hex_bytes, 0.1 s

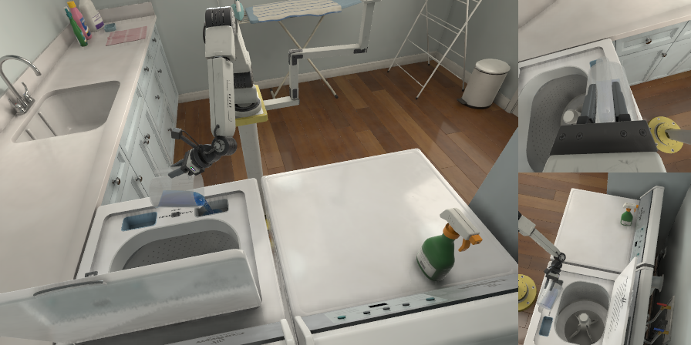R -318 597 639, -90 44 1, 2 0 100, 22. Camera 773, -7 70 71, 100 10 0

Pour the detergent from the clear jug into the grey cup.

7F080179E7FF8957FAFFF
